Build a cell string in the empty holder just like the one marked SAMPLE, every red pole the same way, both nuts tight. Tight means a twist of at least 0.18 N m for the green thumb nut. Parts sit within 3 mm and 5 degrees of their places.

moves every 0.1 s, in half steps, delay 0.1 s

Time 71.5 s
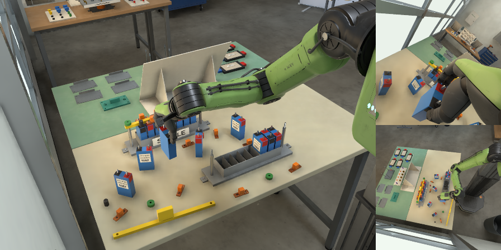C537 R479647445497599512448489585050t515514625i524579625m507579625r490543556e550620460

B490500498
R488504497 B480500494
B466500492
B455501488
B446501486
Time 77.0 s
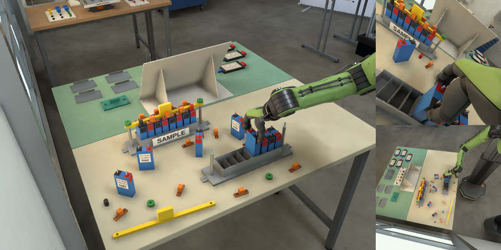C537 R550682482500600502456498590050t516514625i524579625m507579625r490543556e631630484

R500510500
R500508500
R500508500
R500510500498500500500
R500510500
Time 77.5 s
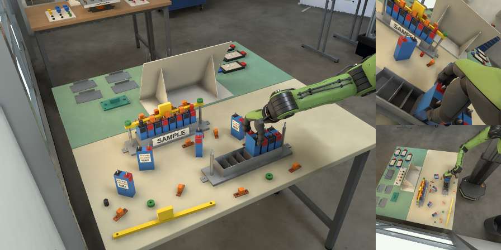C537 R550685482500600501456499590050t516514625i524579625m507579625r490543556e632631483

R500510500
R500510500
R500508500500500500500
R500508500498500500500
R500506500
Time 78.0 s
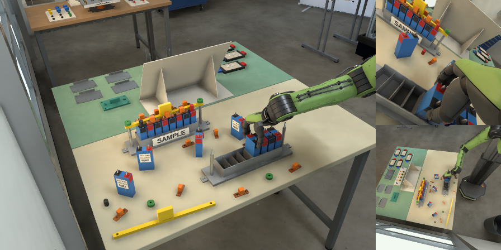C537 R550688482500600500456500590050t516514625i524579625m507579625r490543556e632631482

R502502500
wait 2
R500502500t502525495i498487498m499487497
Rt501509499i499496499m500496499
Rt500499500i500501500m500501500
Rt500498500i501502500m500502500
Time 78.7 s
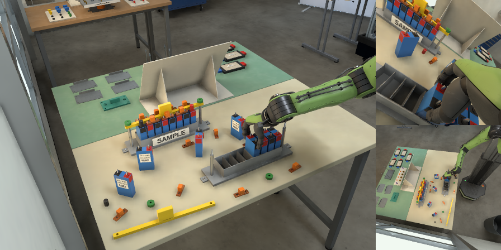C537 R550689482500600499456501590052t516513624i524580625m507580625r490543556e632632482

Rt500497500i501503500m500503500
Rt500497500i500504500m500504500
Rt500489500i500511500m500511500r500499504
Rt500491500i499508500m500509500r500499505
Rt500495500m500505500r500499505
Rr500499505
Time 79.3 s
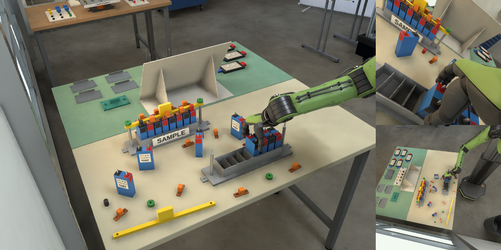C537 R550689482500600499456501590073t516503625i524590625m507591626r490542560e632632482

R500498500r500499505
R500488498502500500500
R500476498504500500500
R500458498506500501500
R496442496508500501500
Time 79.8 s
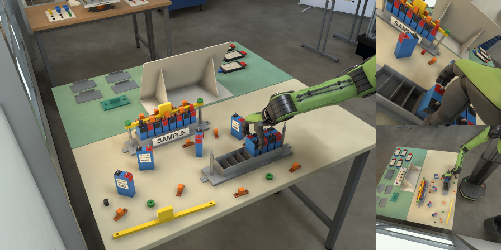C537 R550687482500600500456500590074t515502625i524591625m507591626r490540566e632631483

R477434492508494501500
R452440484506486499500
R428464478502476498500
R411488474498470498500
R407498472498468498500
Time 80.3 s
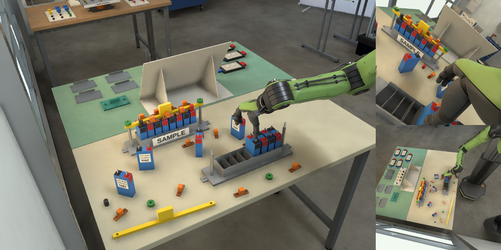C537 R541672480500600505447495585074t516502625i523591625m507591626r490540566e624630482

R407498472498466500500
R409498470500466500500
R413500472500468500500
R423500475502472502500
R442498481502478502500
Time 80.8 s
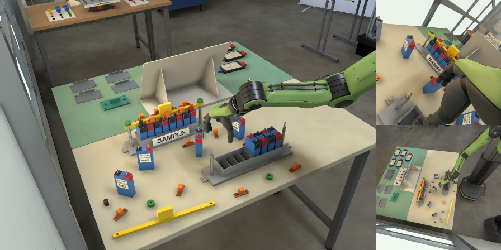C537 R516672472500600504424498565074t516502625i523591625m507591626r490540566e608632469

R469498489502488502500
hold
hold
R502500500500500500500
R500500500
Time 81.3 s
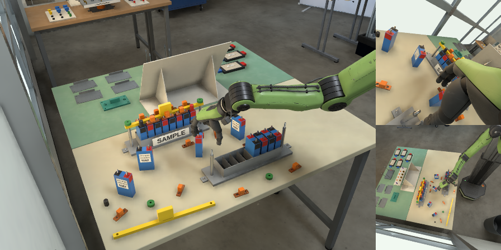C537 R508672469499600505418497556074t516502625i523591625m507591626r490540566e602631465

B500500499
B500500491
B500500475
R502500502 B501500457
R502500504 B501500443
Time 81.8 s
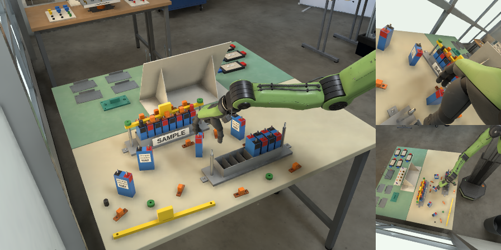C537 R510672474500600505419497559074t516502625i523591625m507591626r490540566e604631467

B501500435
R502500502 B501500433
R502500500 B501500437
B501500445
B500500458
